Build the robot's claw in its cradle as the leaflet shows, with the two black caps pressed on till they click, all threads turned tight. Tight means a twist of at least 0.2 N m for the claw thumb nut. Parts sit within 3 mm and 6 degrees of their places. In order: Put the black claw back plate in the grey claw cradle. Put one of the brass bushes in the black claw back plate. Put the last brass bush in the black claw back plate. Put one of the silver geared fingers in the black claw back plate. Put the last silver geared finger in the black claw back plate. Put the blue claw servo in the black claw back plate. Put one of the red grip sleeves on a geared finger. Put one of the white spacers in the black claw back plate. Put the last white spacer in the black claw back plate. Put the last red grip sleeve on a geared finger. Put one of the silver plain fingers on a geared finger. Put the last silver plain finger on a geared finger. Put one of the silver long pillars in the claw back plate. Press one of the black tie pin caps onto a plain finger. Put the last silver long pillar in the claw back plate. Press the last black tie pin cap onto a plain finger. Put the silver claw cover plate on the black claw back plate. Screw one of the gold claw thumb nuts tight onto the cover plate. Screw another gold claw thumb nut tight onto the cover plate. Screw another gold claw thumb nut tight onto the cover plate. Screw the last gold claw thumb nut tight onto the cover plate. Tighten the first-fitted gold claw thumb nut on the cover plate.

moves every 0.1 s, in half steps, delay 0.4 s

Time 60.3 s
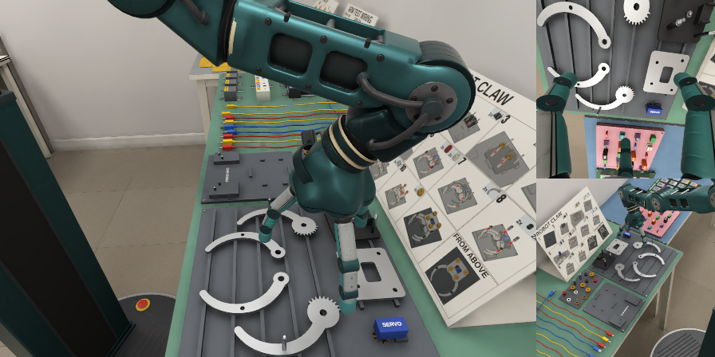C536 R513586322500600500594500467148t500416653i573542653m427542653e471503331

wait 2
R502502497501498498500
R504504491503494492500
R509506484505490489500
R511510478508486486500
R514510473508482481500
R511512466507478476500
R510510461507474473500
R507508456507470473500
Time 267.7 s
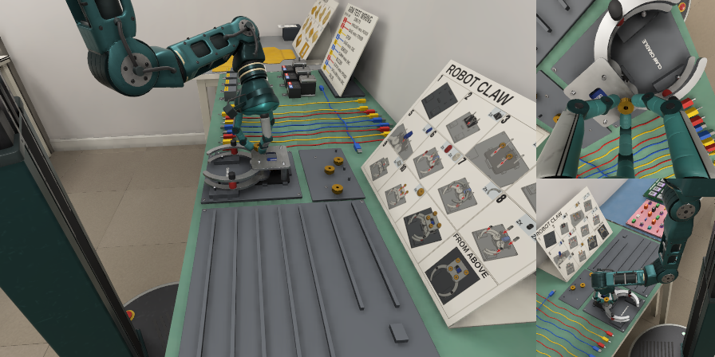C536 R488598415500600499451501587022t500481652i517510652m483510652e434541383

R500500500503392500500t500502501i499499501m502499501
R500500500503402500500
R500500500501412498500t500503501i498499501m503498500
R500500500501444498500t500503499i496498499m505497498
R500500500503478500500t500513494i484491491m517490490
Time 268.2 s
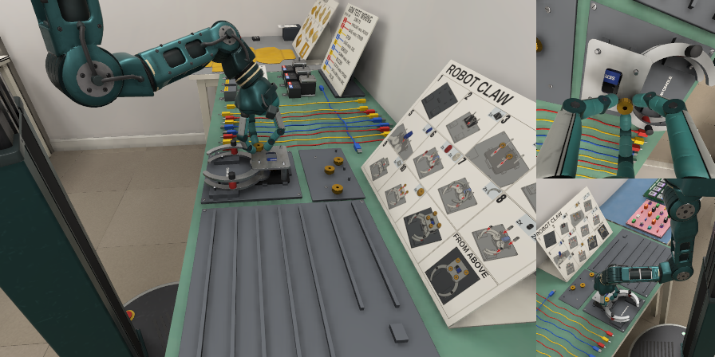C536 R488598415499600499400499507026t500478651i518510651m481511652e423541373

Rt500518490i478487485m523487484
R500500500t500514493i483490490m518489489
R500500500500504500500t500510495i487493493m514492492
R500498500500532500500i487492492
R500498500500566500500m515491492
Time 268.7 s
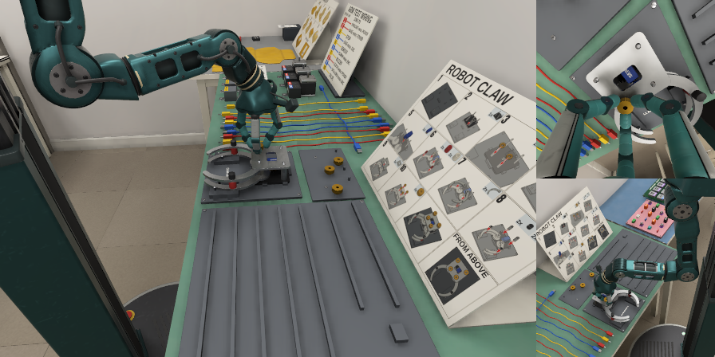C536 R488598415500600500410499456019t500482652i515509651m484509651e418540370

R500500500500588500500
R500500500498602499500t500514493i483490490m518489489
R502498501498610499500t500516492i481489488m521488487
R502498501500612500500t500518491i479488486m523486485
R502498501500610500500
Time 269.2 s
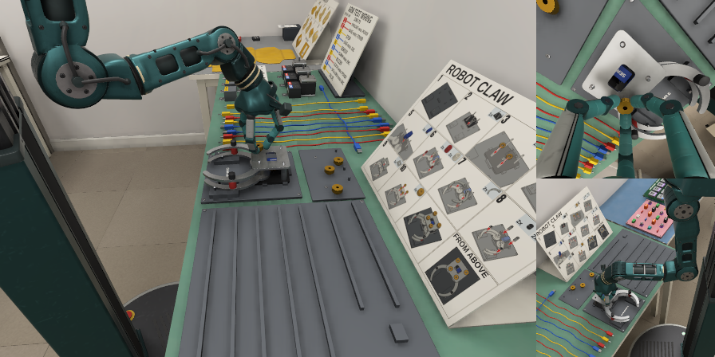C536 R488598415499600500401499486019t500482651i515508651m484509651e419540370

R502498501500610500500t500517491
R502498501499590502500t500509495i488493493m513492493
R501498498499550502500t500501500i499499500m501499500
R501498498500494500500t500499500i501500500m499500500
R501498498502438501500t500498500i501500500m499501500
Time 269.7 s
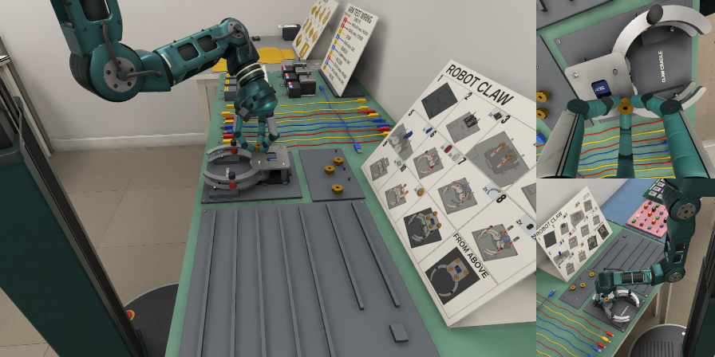C536 R488598415500600500434500575018t500483651i515508651m485509651e430541378

R501500498502402501500t500498499i501500499m499501499
R501500498500390500500m499501499
R498500499500388500500t500499500i500500499
R497500500500388500500
R500500500501390498500t500501502i499499502m498501501
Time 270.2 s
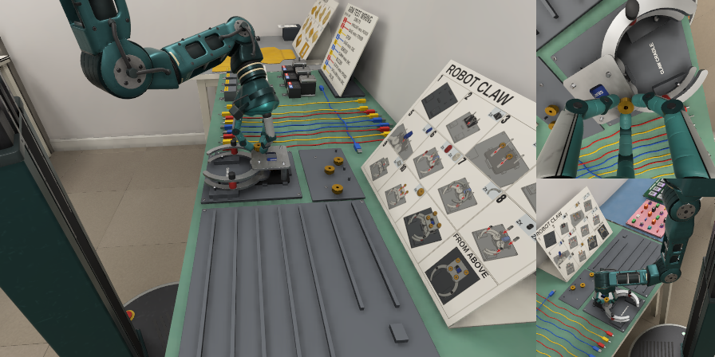C536 R488598415500600500436500577023t500480651i517510652m482510652e432541381

R500500500503400500500
R500500500503412500500t500503501m498501501
R502500501502444497500t500506497i493496496m507496497
R500500503501480498500t500514493i483490490m518489491
R496502502502528501500t500516491i480489487m521488488
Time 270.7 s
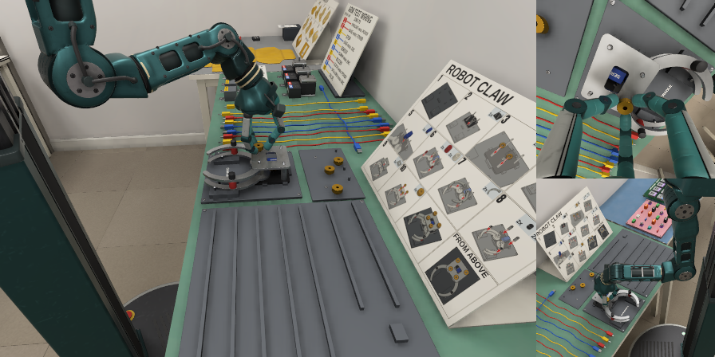C536 R488598415499600499401499488025t500480652i517510652m481511652e421540371

R497500500502566501500i483490489m518490490
R499500502500588500500t500515492i481489488m519489489
R502500501500602500500t500518490i478487485m522487486
R502498501500610500500m523487486
R502498501498614499500t500518490i478487485
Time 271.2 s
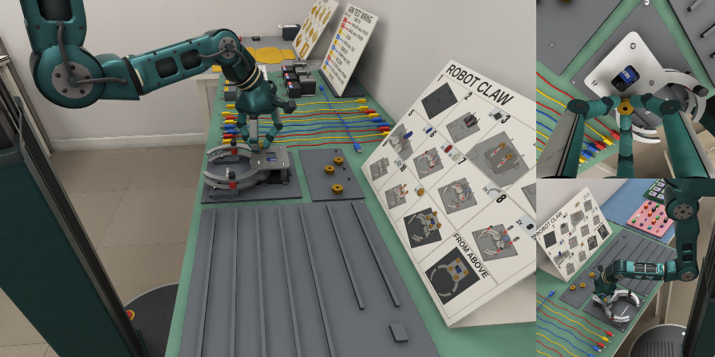C536 R488599415500600500405500470018t500483651i514508651m484509650e418540370

R502498501498614499500m523486485
R502498501498612499500i477486484
R503498500499592502500t500511495i487492493m514492493
R503498500499550502500t500501500i499499500m501499500
R503498500499494502500t500499500i501500500m499500500
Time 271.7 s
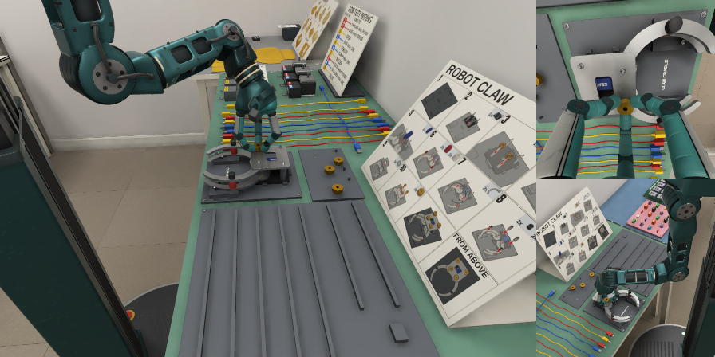C536 R488599415500600501420500560018t500483651i514508651m484509650e427541376

R501498498500438500500t500498500i501500500m499501500
R501500498500404500500t500498499i501500499m498501499
R501500498500390500500
R500500497500388500500
R498500499501388498500
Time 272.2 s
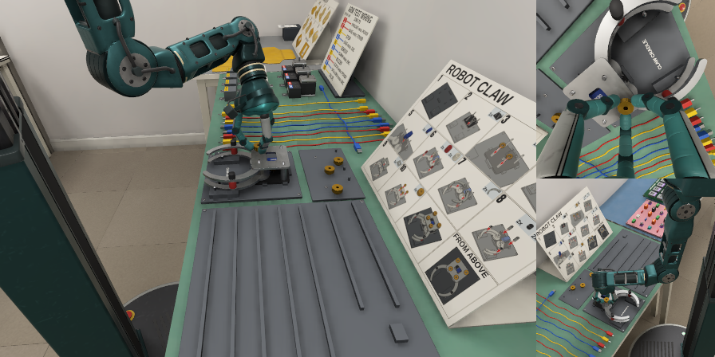C536 R488598415500600500450500587022t500481652i516509652m482510651e434541383

R500500500501392498500t500501502i499499502m498501502
R500498500501402498500m496502502
R500498500501412498500t500502501
R500500500501444498500t500505497i493496496m508495497
R502502501501480498500t500515493i482490489m520489491
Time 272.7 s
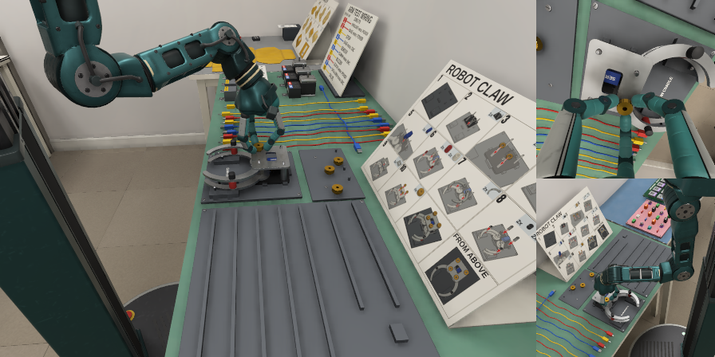C536 R488598415499600500400499505025t500480651i517510651m481511650e423541372

R499502502502528501500t500517491i480488486m523487488
R497500500502566501500t500514493i482490489m516490491
R499500502500590500500
R499500502500602500500t500516491i480488487m518490489
R500498503500610500500t500518490i478487485m521488487
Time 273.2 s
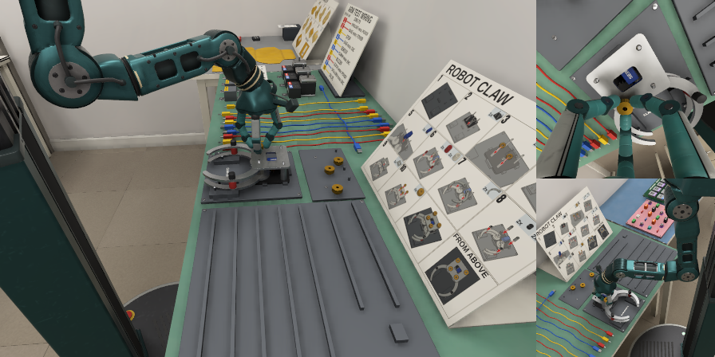C536 R488599415500600500410500457019t500482651i514508651m483510650e417540370

R502498501500614500500t500519489i477486484m522487486
R503498502498614499500t500511495i487492492m513493493
R503498502497614500500t500501500i499499500m501499500
R502498501497592500500t500499500i501500500m499500500
R503498500497550500500t500498500i501501500m499501500
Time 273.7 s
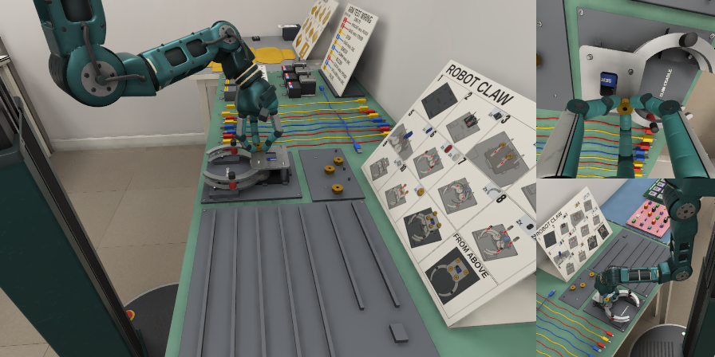C536 R488599415500600501409499541018t500483651i513508651m483510650e424541373

R503500500500516500500t500498499i501501499m499501499
Rm499501500
Rt500499500
R500500500499480502500
R502500501499438502500m501500500
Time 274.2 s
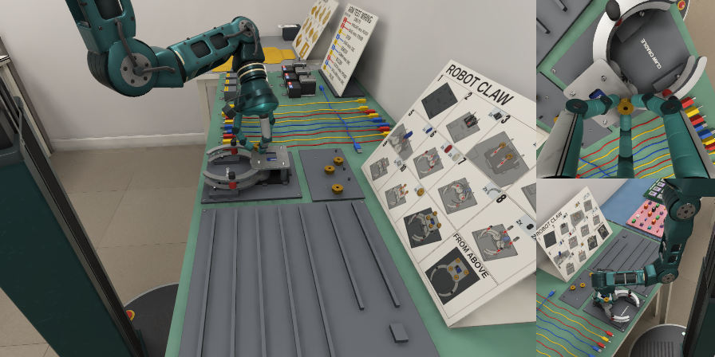C536 R488598415500600500459500591023t500480651i516509652m482511651e434541383

R500500500500404500500m502499499
R498498499501390498500i498499500m502499500
R498498499501388498500
R500500497501388498500i499499500
R501500498501394498500t500502501i502501501m500500502
